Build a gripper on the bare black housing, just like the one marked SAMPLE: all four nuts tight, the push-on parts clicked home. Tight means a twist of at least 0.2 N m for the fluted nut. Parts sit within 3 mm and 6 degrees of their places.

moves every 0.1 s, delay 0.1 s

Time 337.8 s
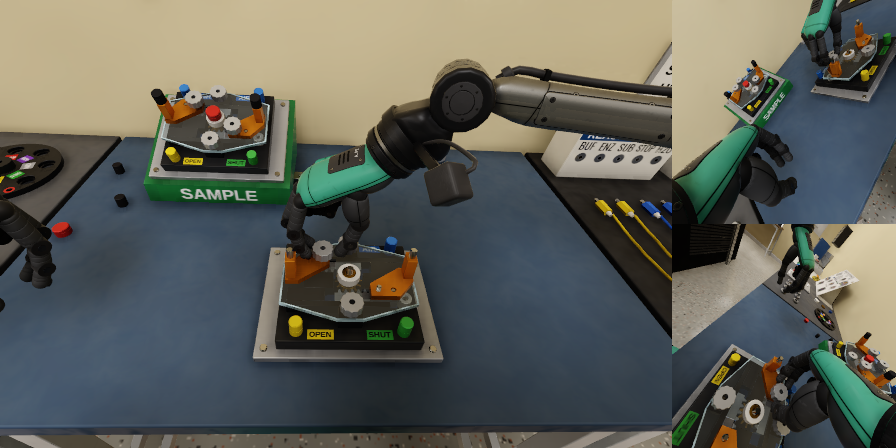C543 R497573316498600499401498511025t515528624i524569626m506567625r490540566l479539560e602523286 L425565294500600500458500409021t515472625i524435626m506436626r490460566l478461560e374554209 E484532

R500499498501544500500t504536484i497480493m499482492l501500497
R499499499501547500500t505537482i497480493m499482492r500500497
R498499499501549500500t505534484r500500497l501501498
R498499500500554500500t505531486i498482494m500484493l501500498
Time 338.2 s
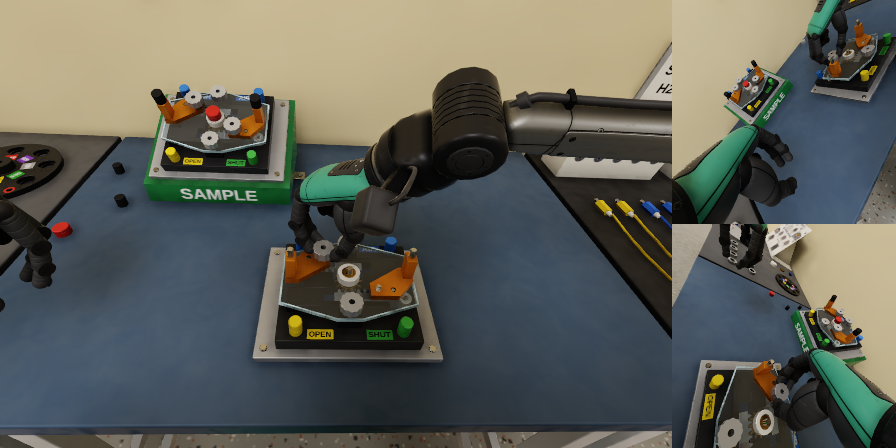C543 R497574315498600501422498562017t515532623i523565625m506564624r490540563l479539557e602521285 L425565294500600500458500409021t515472625i524435626m506436626r490460566l478461560e374554209 E484532

R499499500500559500500t504527489i498485495m500486494r500500497l500500498
R498499500501563500500t504523491i498487496m500489495l500500498
R498499500501562499500t503518494i498490497m500491497r499500497l500500498e433485530
R499499500501544499500t503514496i499492498m500493498l500501498
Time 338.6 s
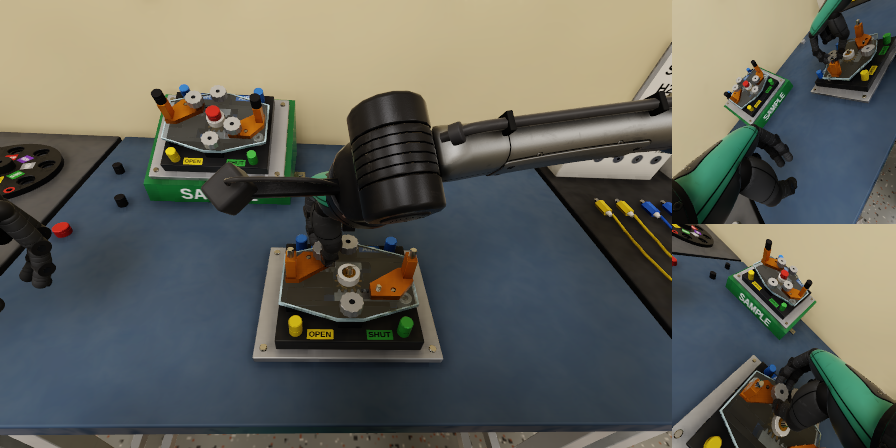C543 R497573315499600502490498600017t514532623i524565625m506564624r491540560l479540554e586516296 L425565294500600500458500409021t515472625i524435626m506436626r490460566l478461560e374554209 E484532

Rt503511497i499494499m500494499r500501498l500501498
R501499500500505499500t503510497i499495499m499495498
Rt503509497r500501499l500501499
Rt502508498i499496499r499501499l500501499
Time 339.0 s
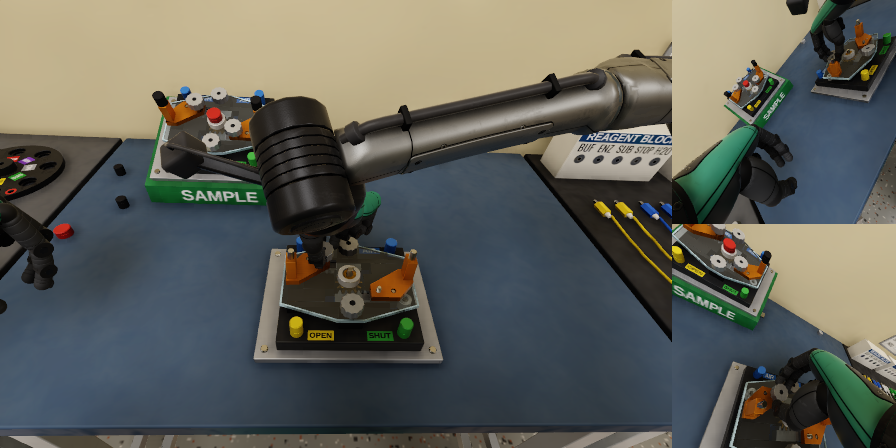C543 R497574315500600503529497596019t515530624i524565625m506564625r490541557l479541552e574514301 L425565294500600500458500409021t515472625i524435626m506436626r490460566l478461560e374554209 E484532

Rt502510497i499495498
Rt503514496i498493498m500495498r500502499
R500499500t503516495i498492498m500494498
Rt503518494m500493497
